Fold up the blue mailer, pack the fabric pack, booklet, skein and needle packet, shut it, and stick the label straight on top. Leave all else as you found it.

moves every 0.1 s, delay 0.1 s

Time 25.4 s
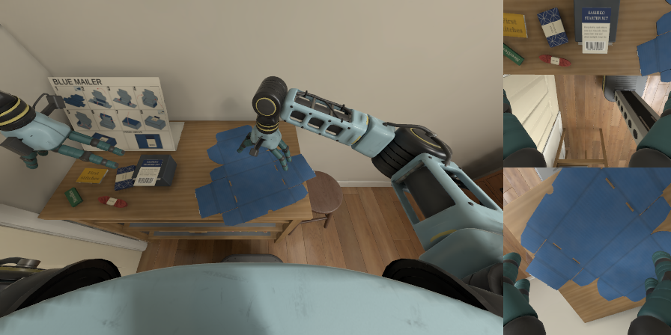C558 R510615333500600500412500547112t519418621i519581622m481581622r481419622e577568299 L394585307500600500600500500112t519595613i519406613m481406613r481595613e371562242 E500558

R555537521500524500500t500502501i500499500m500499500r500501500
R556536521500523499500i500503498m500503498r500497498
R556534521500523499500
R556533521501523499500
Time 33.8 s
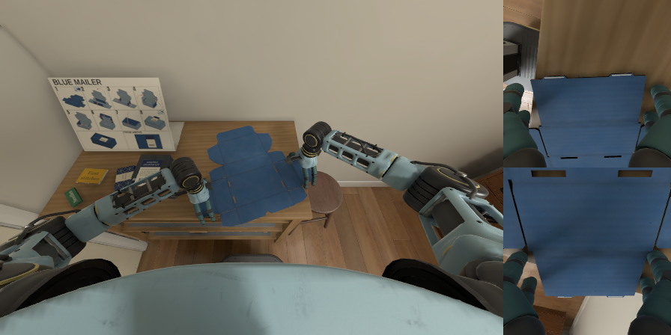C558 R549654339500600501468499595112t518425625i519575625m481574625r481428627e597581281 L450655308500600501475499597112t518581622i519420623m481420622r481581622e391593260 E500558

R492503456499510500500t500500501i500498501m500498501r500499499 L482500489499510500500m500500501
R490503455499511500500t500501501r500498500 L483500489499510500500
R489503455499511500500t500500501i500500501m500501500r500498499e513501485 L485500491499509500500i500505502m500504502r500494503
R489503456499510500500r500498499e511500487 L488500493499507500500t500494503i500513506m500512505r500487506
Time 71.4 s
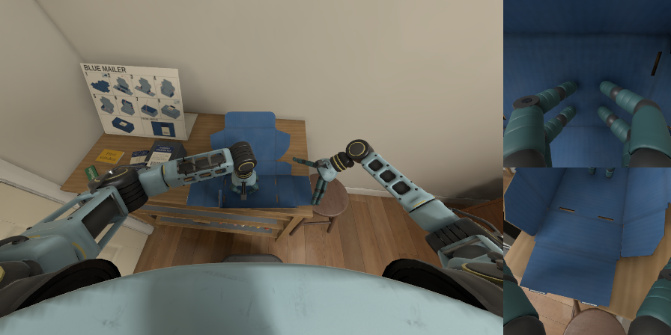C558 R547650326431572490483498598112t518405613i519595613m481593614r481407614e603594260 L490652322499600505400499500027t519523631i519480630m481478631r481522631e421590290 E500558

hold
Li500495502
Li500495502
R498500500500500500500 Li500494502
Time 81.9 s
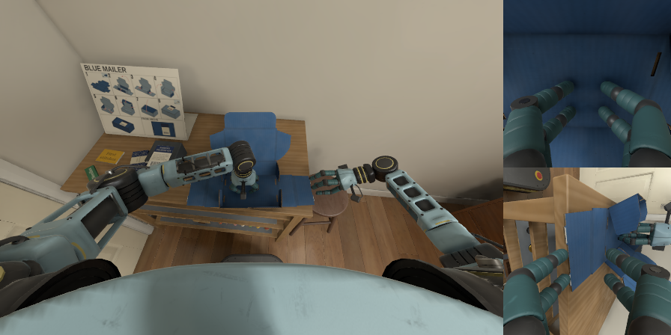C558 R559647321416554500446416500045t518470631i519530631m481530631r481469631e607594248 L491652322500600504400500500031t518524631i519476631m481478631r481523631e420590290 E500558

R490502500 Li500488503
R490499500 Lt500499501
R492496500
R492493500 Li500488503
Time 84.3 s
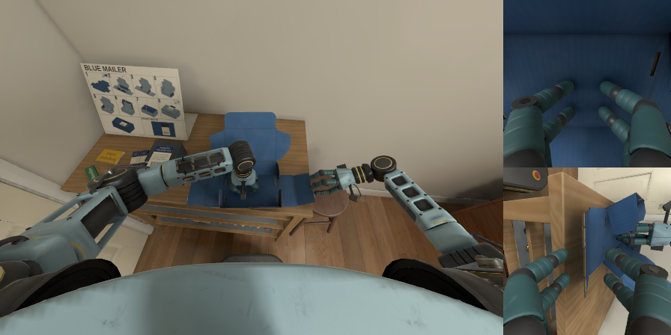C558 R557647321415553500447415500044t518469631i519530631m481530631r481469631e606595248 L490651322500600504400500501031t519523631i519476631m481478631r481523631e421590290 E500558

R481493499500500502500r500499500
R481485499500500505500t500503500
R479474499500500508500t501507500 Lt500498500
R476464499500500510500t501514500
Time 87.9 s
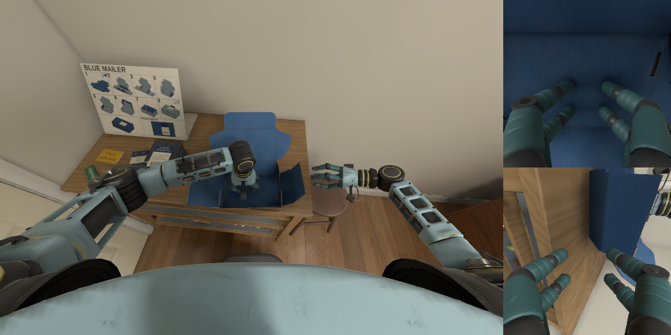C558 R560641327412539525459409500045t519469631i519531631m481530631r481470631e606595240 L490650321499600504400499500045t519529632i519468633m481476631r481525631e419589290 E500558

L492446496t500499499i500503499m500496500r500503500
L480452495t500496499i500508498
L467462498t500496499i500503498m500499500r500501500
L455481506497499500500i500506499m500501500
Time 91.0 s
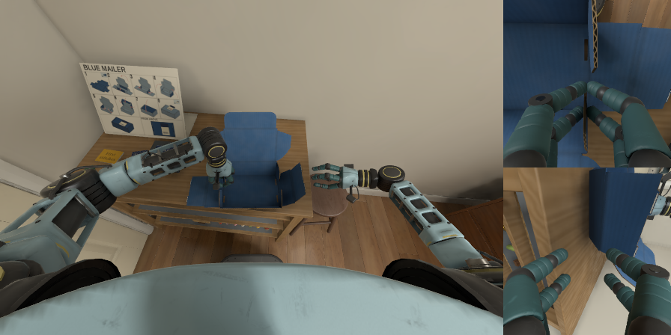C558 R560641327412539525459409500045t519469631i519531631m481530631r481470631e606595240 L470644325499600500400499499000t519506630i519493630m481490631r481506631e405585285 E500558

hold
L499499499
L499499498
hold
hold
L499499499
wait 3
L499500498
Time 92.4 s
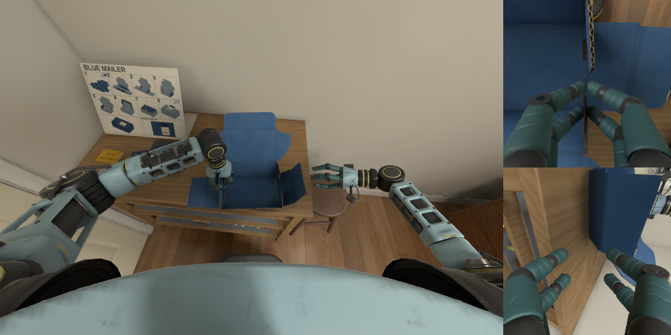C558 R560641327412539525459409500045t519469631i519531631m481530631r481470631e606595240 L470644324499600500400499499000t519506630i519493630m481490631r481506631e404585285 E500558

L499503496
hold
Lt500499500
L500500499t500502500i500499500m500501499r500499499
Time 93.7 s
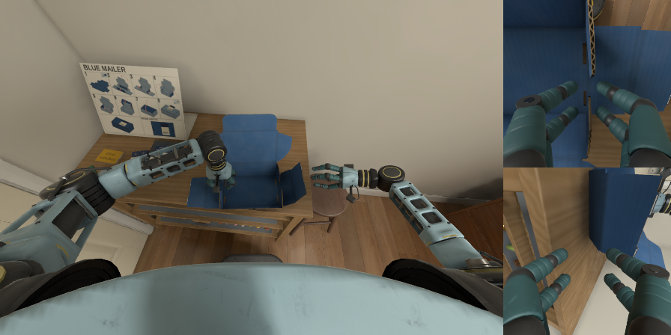C558 R560641327412539525459409500045t519469631i519531631m481530631r481470631e606595240 L470645323499600500400499499022t519519631i519481631m481481631r481519631e404586284 E500558

L500500488505500499500
hold
L499500497
L499500499t500495500i500505500m500504500r500495500
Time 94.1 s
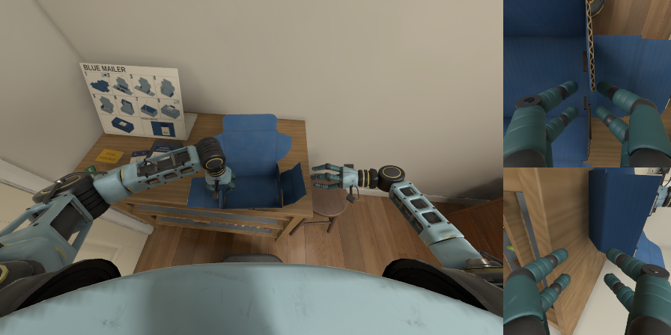C558 R560641327412539525459409500045t519469631i519531631m481530631r481470631e606596240 L470645320500600505400500499022t519519631i519481631m481481631r481519631e402586282 E500558

hold
Lt500495500i500505500m500504500r500495500
Lt500495500i500505500m500504500r500495500
Lt500495500i500505500m500504500r500495500
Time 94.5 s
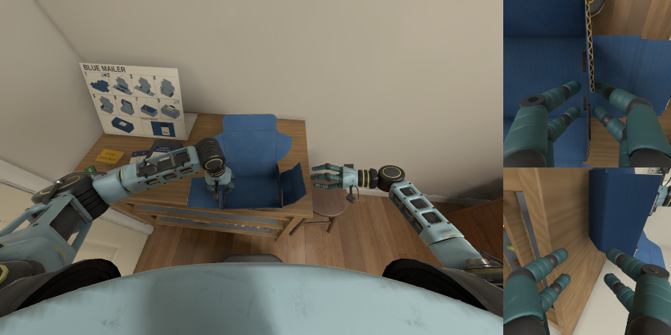C558 R560641327412539525459409500045t519469631i519531631m481530631r481470631e606595240 L470645320500600505400500499013t519514631i519485631m481484631r481515631e402586282 E500558

Lt500495500i500505500m500504500r500495500
Lt500495500i500505500m500504500r500495500
Lt500495500i500505500m500504500r500495500
Lt500499500i500505500m500504500r500495500
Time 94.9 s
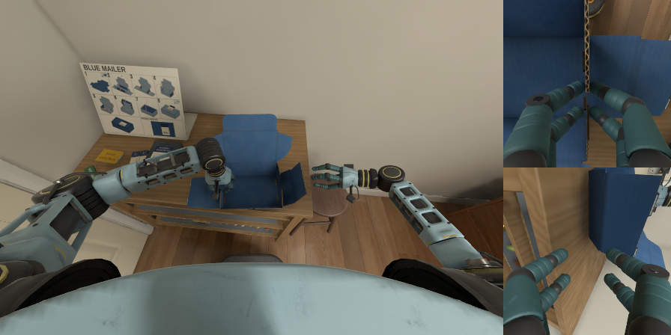C558 R560641327412539525459409500045t519469631i519531631m481530631r481470631e606595240 L470645320500600505400500499001t519508631i519491631m481489631r481509631e402586282 E500558

Li500500499m500504501r500496500
Lt500496498i500504498m500502499r500497498
Lt500492497i500508496m500506497r500493496
Lt500490496i500513494m500511494r500488494
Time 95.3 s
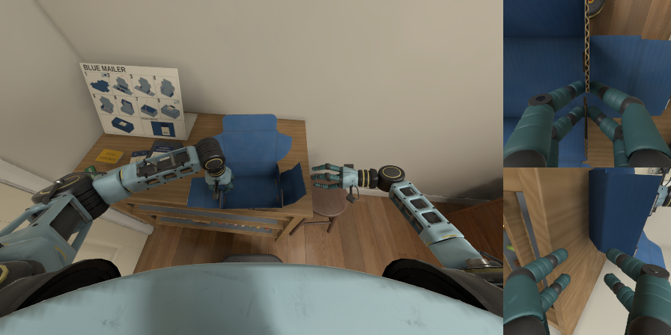C558 R560641327412539525459409500045t519469631i519531631m481530631r481470631e606595240 L470645320500600505400500499000t519507631i519492631m481491631r481507631e402586282 E500558

Lt500490496i500515493m500512494r500487494
Lt500491496
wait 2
L500504499
L500508499t500492497i500513494r500489495
L500511499
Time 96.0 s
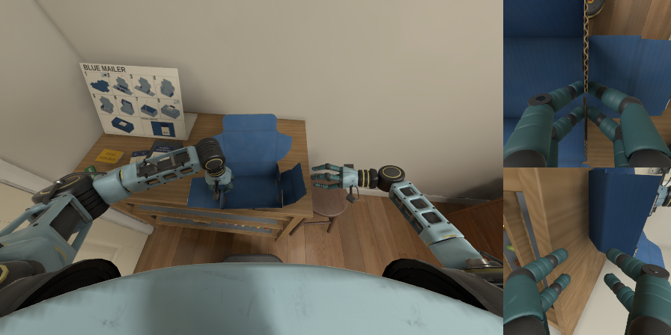C558 R560641327412539525459409500045t519469631i519531631m481530631r481470631e606595240 L470646320500600505400500499000t518506631i519492631m481492630r481506631e402586282 E500558

L499513499
L498515499m500510496
L498514499
L498512499e502501501
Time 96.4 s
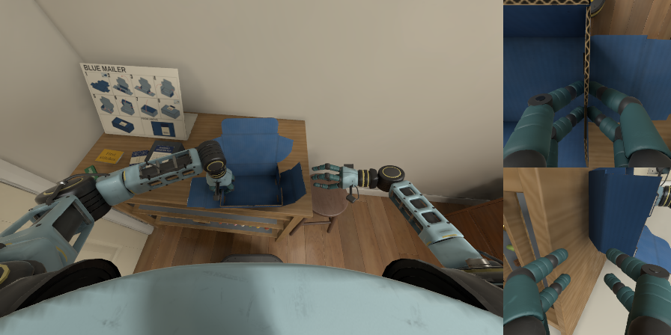C558 R560641327412539525459409500045t519469631i519531631m481530631r481470631e606596240 L470649320500600505400500499000t518506631i519492631m481492630r481506631e402588282 E500558

L499510499r500490495
L499507498
L499506498
hold
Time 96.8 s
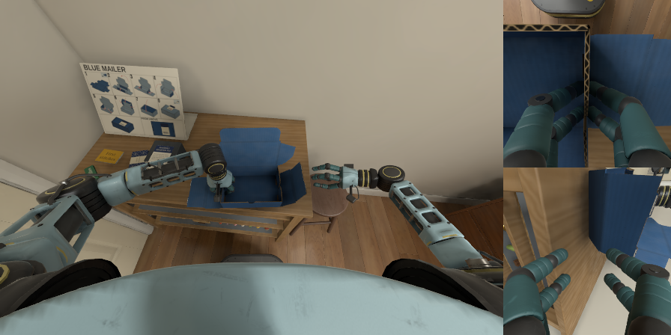C558 R560641327412539525459409500045t519469631i519531631m481530631r481470631e606596240 L470651320500600505400500499000t518506631i519492631m481492630r481506631e402587282 E500558

hold
L499504498
L499502498
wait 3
R480501500500499500500
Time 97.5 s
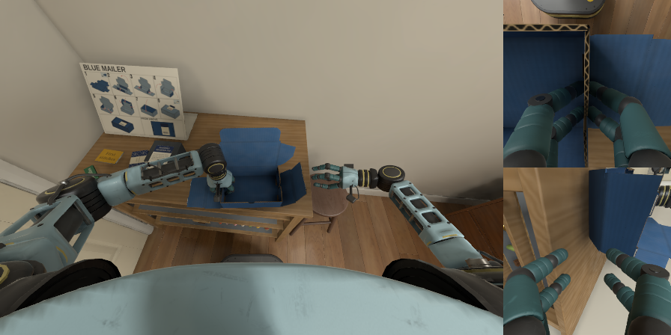C558 R560641327412539525459409500045t519469631i519531631m481530631r481470631e606595240 L470651320500600505400500499000t518506631i519492631m481492630r481506631e402587282 E500558

R462502500500499501500
R449492500500499504500
R448480498500499506500
R449475498500500503500e497502501
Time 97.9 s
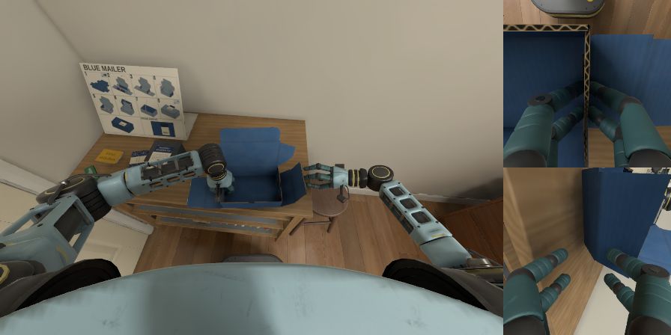C558 R549641327411538524461408500045t519469631i519531631m481530631r481470631e604598240 L470651320500600505400500499000t518506631i519492631m481492630r481506631e402587282 E500558

R449478497500500496500t500495500i500505500m500505500r500495500
R449487497500499481500i500506500
R451495497501499468500t500495500i500508500m500505500r500495500
R460505498501499460500t500496500i500508500m500505500r500495500
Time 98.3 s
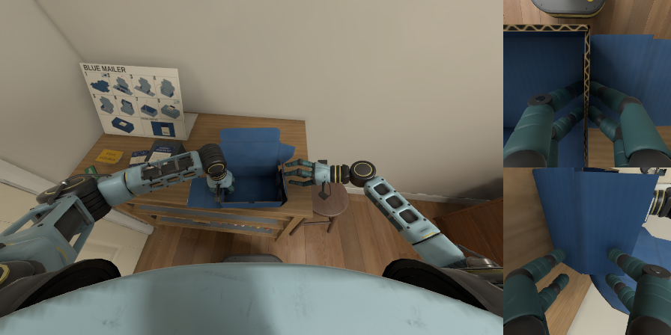C558 R529634327415547523452412500053t519465631i519534631m481534631r481466631e605596245 L470651320500600505400500499000t518506631i519492631m481492630r481506631e402587282 E500558

R472511499501499458500t500499500i500505500m500502500r500498500e489499541
R483515500500499458500
R489516501500499460500t500504500i500497500m500496500r500504500
R494517501499499466500t499500500i500500501
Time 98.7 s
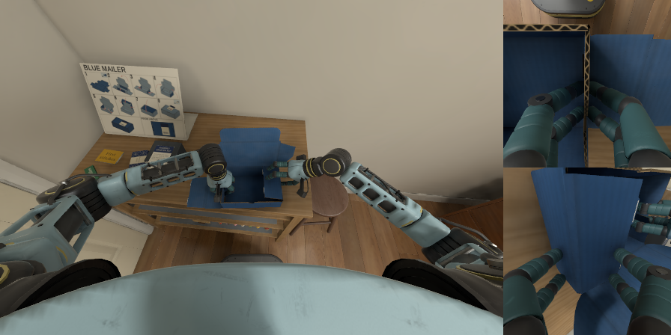C558 R520638326442578522419441498061t519463631i519540631m481537631r481463631e602596256 L470651320500600505400500499000t518506631i519492631m481492630r481506631e402587282 E500558

R497517501499500472500t500505499i500490499m500491499r500509499
R500516500499500478500
R502514499500500481500t500507499i500489499m500492499r500508499
R503512499500500480500t500507499i500491499m500493499r500507499
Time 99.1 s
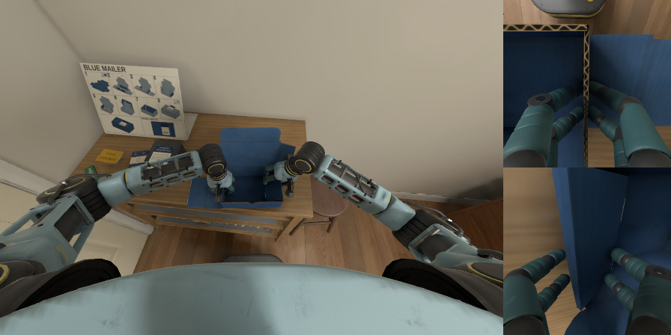C558 R520645327476595520403476498049t519468630i519533630m481529630r481471630e592599268 L470651320500600505400500499000t518506631i519492631m481492630r481506631e403587282 E500558

R502511499500500479500t500506500i500492500m500494499r500506499
R503508499500500484500t500505500i500493499m500494499r500506499
R505505499501500493500t500505500i500494499m500494499r500506499
R506502499500500502500t500505499i500494499m500494499r500506499
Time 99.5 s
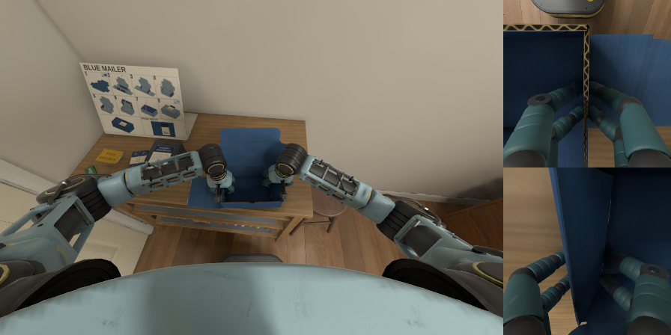C558 R521649327496598520400496498035t519475630i519526630m481523630r481477629e587599272 L470651320500600505400500499000t518506631i519492631m481492630r481506631e403587282 E500558

R507501499500500507500t500505499i500493499m500494499r500506499
R507500500500500510500t500504500i500492499m500492499r500505500 L500502499500500501500t501493496i499513495m499511495r499490496
R508500500500500511500t500504499i500491498m500491498r500506499
R507499500500500510500t500504500i500490498m500490498r500507499
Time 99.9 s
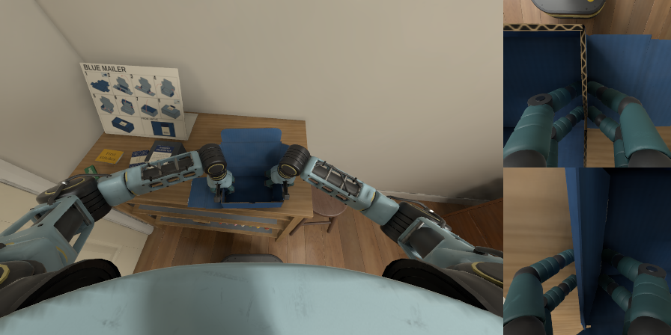C558 R523649327489597521401489498026t519481629i519523630m481521630r481483629e591599269 L470651320500600505400500499000t518506631i519492631m481492630r481506631e403587282 E500558

R505500499500500510500t500504499i500490498m500489497r500507498 Li499512494m499510495r499490495
R503499500500500510500t500504499i500490497m500488496r500508497 Li499512494m499510495r499490495
R503499500500500510500t500504499i500489497m500487496r500508497
R502498500500500509500t500505498i500489496m500486495r500509497
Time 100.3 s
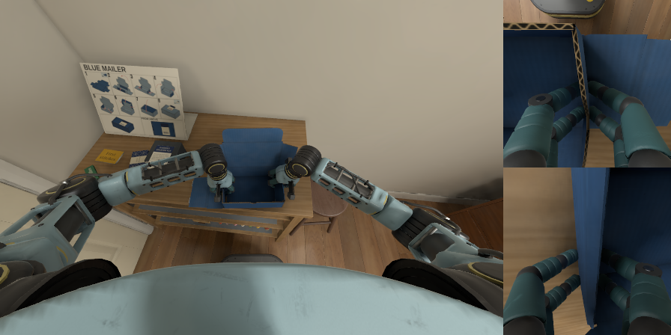C558 R524649327478595520403478498020t519483629i519520630m481519630r481485629e595598265 L470651320499600505400499499000t519506631i519492631m481492630r481506631e403587282 E500558

Ri500489496m500486494r500510496
R499500499500500494500t500506498i500488496m500485494r500511496
R497501499500500482500t500506498i500487495m500483493r500511496
R496502499501500474500t500507498i500487495m500483493r500512496
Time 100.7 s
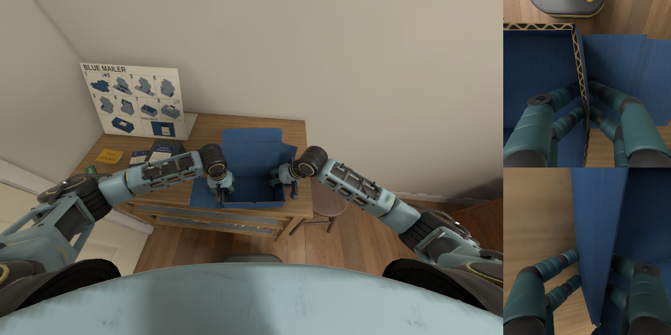C558 R524649327477595520403477498017t519485628i519517629m481517630r481487628e594598266 L470651320499600505400499499000t519506631i519492631m481492630r481506631e403587282 E500558

R496501499501500473500t500507497i500487495m500484493r500514494
R496501499501500476500t500508497r500515493
R496501499500500481500m500487494r500517492
R497500499500500488500t500508497i500490496r500518491
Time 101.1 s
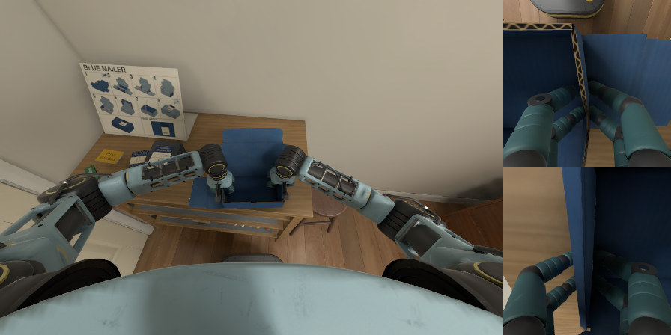C558 R524650327507597521400508498009t519487628i519512627m481511627r481487628e584599274 L470651320499600505400499499000t519506631i519492631m481492630r481506631e403587282 E500558

Rt500508496i500490496m500488494r500519490
Rt500508496m500488494r500520489 Li499512495m499510496r499490496
Rt500509496i500489495m500487493r500521489
Ri500488494m500486492
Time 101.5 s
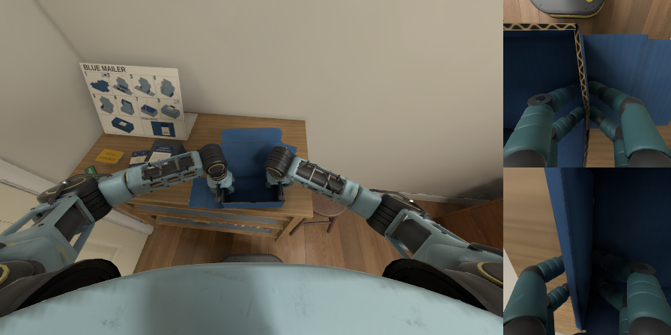C558 R524650327514597521401515499006t519489627i519510627m481509627r481488627e582599276 L470651320499600505400499499000t519507631i519493631m481492630r481506631e403587282 E500558

Rt500509496i500487494m500485492r500522488
Ri500486493m500484491r500523487
R498499499502499503500i500487494m500484492r500520489
R500498498511496517500t500505498i500492497m500490495r500515492
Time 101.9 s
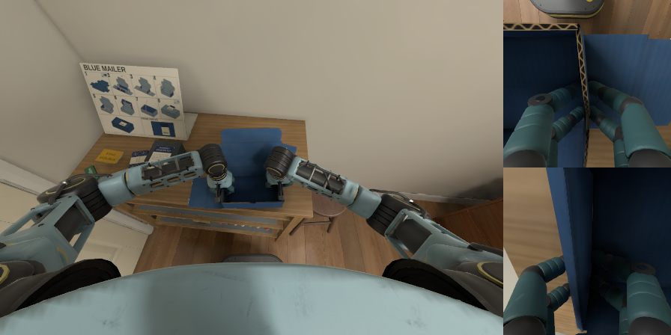C558 R524650327515597521401515499004t519489627i519510627m481509627r481489627e582599276 L470651320499600505400499499000t519507631i519493631m481492630r481506631e403587282 E500558

R503496496522493530500t500502499i500497499m500494498r500512495
R503496494530494523500t500501500i500500501m500496498r500509496
R501496493533499506500t500499501i500501501m500497499r500508497
R498498495533504495500t500498501i500501501m500497499r500505498
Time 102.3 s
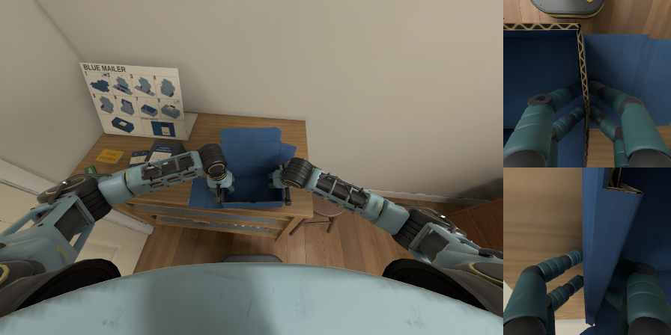C558 R525649327490589545401492494007t519489627i519512628m481511628r481490627e596599262 L470651320499600505400499499000t519507631i519493631m481492630r481506631e403587282 E500558

R496500496531505494500i500501500m500497499r500504498
R497502496527504497500t500499500i500502500m500498499r500504498 Li499512495m499510495r499490495
R498503496522501499500t500499500m500499499r500504498
R499506495515500499500t500504500i500494499m500492498r500507499
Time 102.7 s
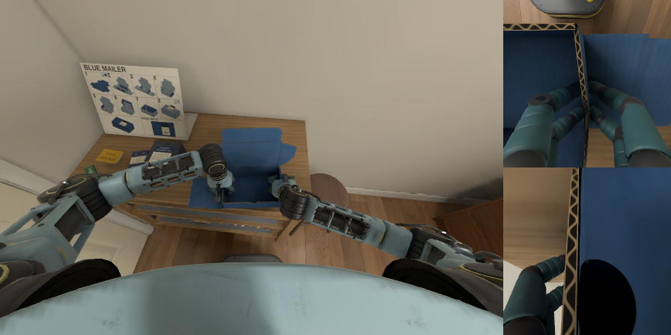C558 R525648327498569573400499498011t519487628i519514628m481512628r481488628e595602255 L470651320499600505400499499000t519507631i519492631m481492630r481506631e403587282 E500558

R498509496512500499500m500493498
Rr500507498
hold
R499511497
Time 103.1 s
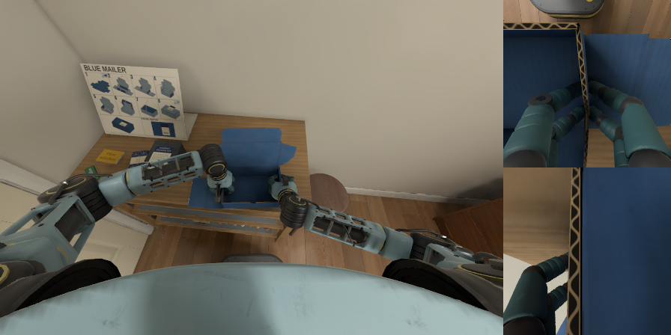C558 R524648327496565576400499496007t519488629i519511628m481510629r481488629e595602255 L470651320499600505400499499000t519507631i519493631m481492630r481506631e403588282 E500558

Li499511495m499510496r499490495
R499511497508502500500
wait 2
R499508498502503499500t500504499i500494498m500492497r500510496
R499506498496502499500t500507497i500491496m500489495r500513494
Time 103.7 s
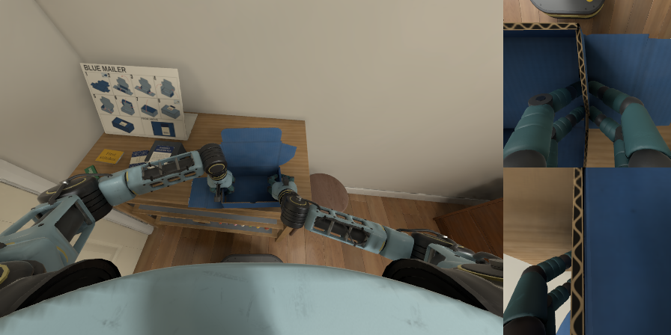C558 R524647327496565576400499496007t519488629i519511628m481510629r481488629e596602255 L470651320499600505400499499000t519507631i519493631m481491630r481506630e403587282 E500558

R500504500487500501500m500489495
R500503502479498503500i500491496m500489495r500513494
R500503502471497505500
R500504503469496505500r500512495
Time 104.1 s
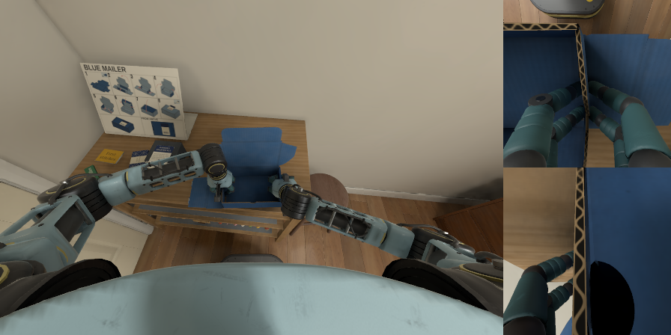C558 R525648327494579562400496495005t518489629i519510628m481509628r481489628e596600260 L470651320499600505400499499000t519507631i519493631m481491630r481506630e403587282 E500558

R499503502478497504500
R499502500488498503500
hold
Rr500511496
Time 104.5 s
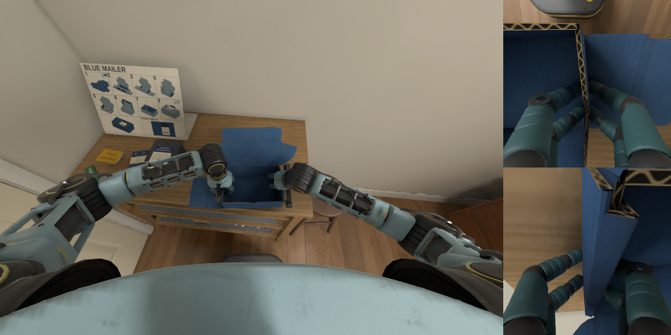C558 R525649327489590541401490494005t518489628i519510628m481510628r481490628e596598264 L470651320499600505400499499000t519507631i519493631m481491630r481506630e403587282 E500558

hold
Rt500505498i500492496m500490496r500510496
R499501499499498503500t500504499i500494497m500491497r500509497
R499499499501498504500m500492497r500508498
R499500498510500499500t500503499i500495498r500507498
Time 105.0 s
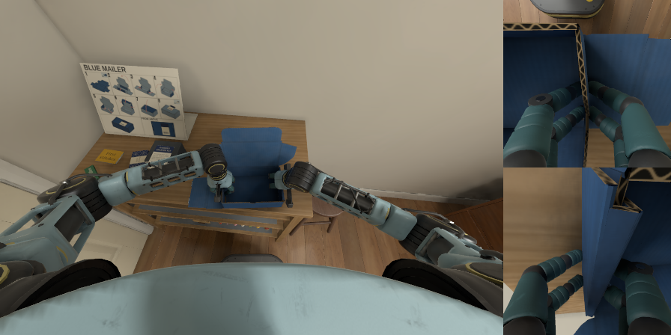C558 R525649327486590541401488492006t518489629i519510628m481510628r481489628e597598263 L470651320499600505400499499000t519507631i519493631m481491630r481506630e403587282 E500558

R498500497521504493500i500496498m500493497r500507498
R498501495528506491500
R497501495530506493500t500502499
R498502496526504497500r500507497
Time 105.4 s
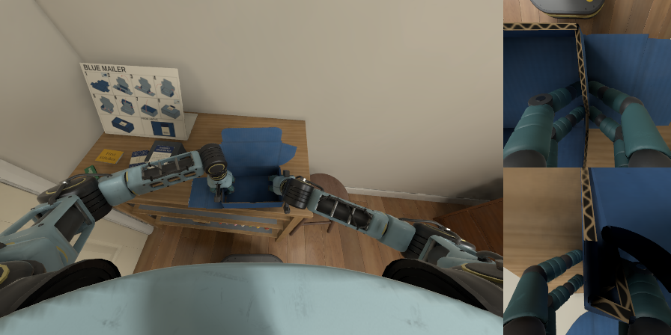C558 R525649326495578562400497495005t518489629i519511628m481510629r481489629e596600259 L470651320499600505400499499000t519507631i519493631m481491630r481506630e403587282 E500558

R498503496521502499500i500497499m500493497
R499505497515500500500
R499508497512500500500m500494498
R499510498510500500500
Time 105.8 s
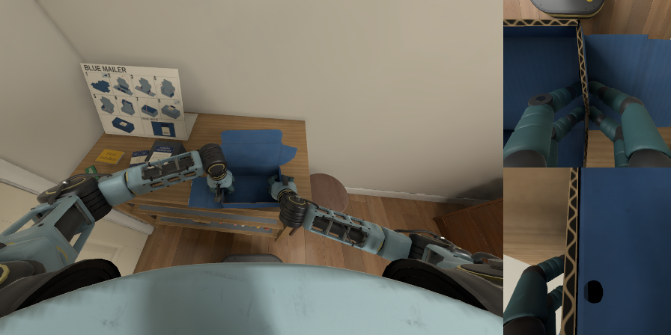C558 R524648327497565576400499497006t519488629i519510628m481510629r481488630e595603255 L470651320499600505400499499000t519507631i519493631m481491630r481506630e403587283 E500558

hold
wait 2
L500500500
hold
hold
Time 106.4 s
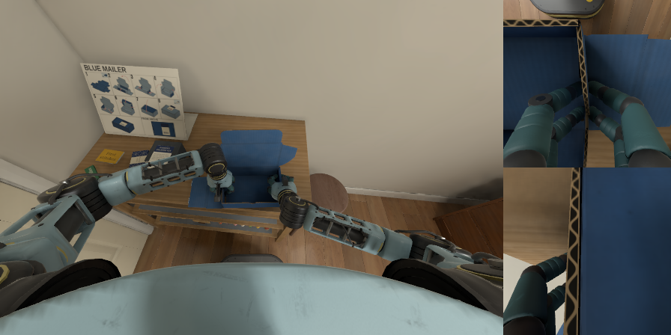C558 R524647327497564576400500496006t519487629i519510628m481509629r481487630e595603254 L470651320499600505400499499000t519507631i519493631m481491630r481506630e403587283 E500558

R500511498
hold
Lt500492497i499511495m499511495r499490495
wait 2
Lt501493497i499511496m499510496r499490496
Lt500497499i500505498m500505498r500495498
Lt500501500i500500499m500499500r500501500
Lt500502500i500498500m500498500r500502500
Lt500504500i500496500m500496500r500504500
Lt500513500i500488500m500488500r500512500
Lt500521500i500480500m500484501r500517500
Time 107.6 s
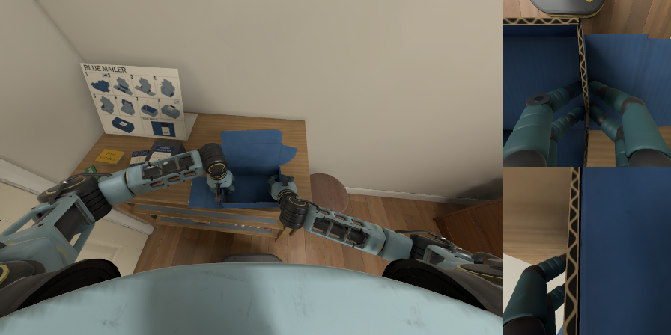C558 R524647326497564577400500496006t519487629i519510628m481509629r481487630e595603254 L470651320499600505400499499003t519510631i519490631m481488630r481509631e403587283 E500558

Lt500521499i500479499m500488500
Lt500516498i500482499m500494500
Ri500498499 Lt500503499i500488499m500498500
Lt500495501i500500501
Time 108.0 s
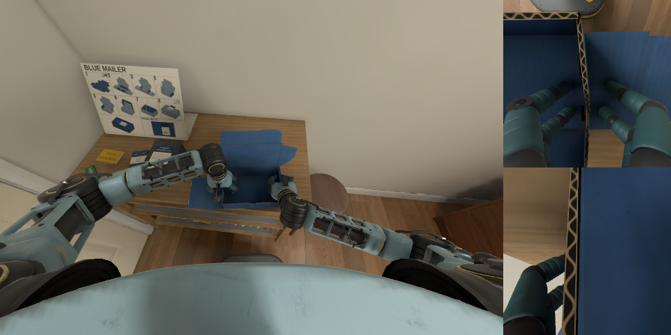C558 R524647326496564577400499496006t518488629i519510628m481509629r481488630e595603254 L470651320499600505400499499048t519533630i519469630m481476631r481525631e403587283 E500558

Li500506501m500498500
Lt500495501i500508501m500498501
hold
L499500500i500506500
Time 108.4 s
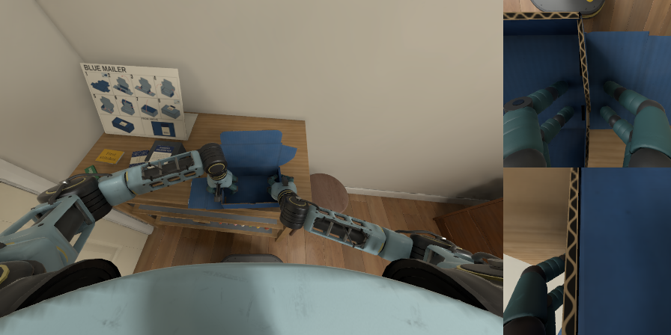C558 R524647326496564577400499496006t518488629i519510628m481509629r481488630e595603254 L470651320499600505400499499039t519526631i519471631m481474631r481525631e403587283 E500558

L497489498m500501500
L495473497500499500500i500504500
L489459496i500501500
L481454496500499500500t500501500i500498500m500499500r500501500
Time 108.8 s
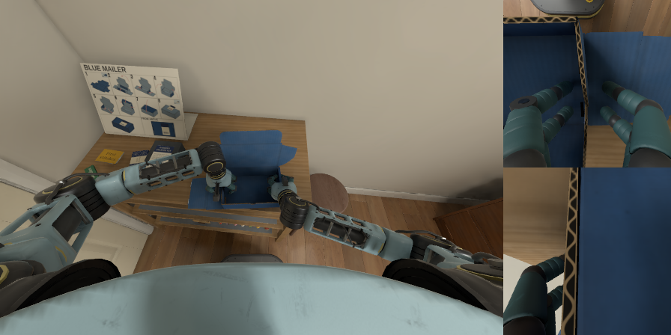C558 R524647326496564576400499496006t518488629i519510628m481510629r481488630e595603254 L469647320499600505400499499033t519525631i519476631m481474631r481525631e402586282 E500558

L467467497499500488500t500503500i500496500m500498500r500503500
L453488497497501470500t500501500i500498500m500499500r500501500
L442507496497502455500t500504500i500495500m500496500r500504500
L437516497498501447500
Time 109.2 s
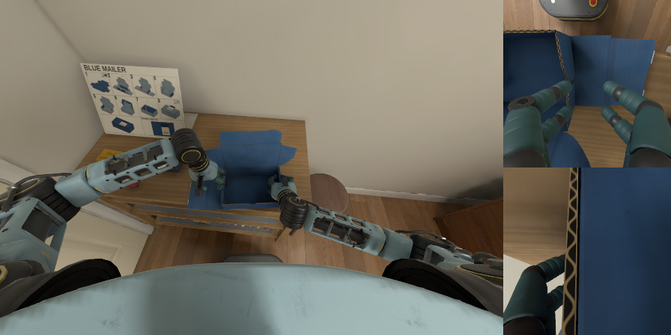C558 R524647326496564576400499496006t518488629i519510628m481510629r481488629e595603254 L460636318513599504401513499037t519527631i519473631m481473631r481527631e388579274 E500558

L438520500499500446500r500503500
L439524504500498447500
L453520506502497458500
L472512504503497475500
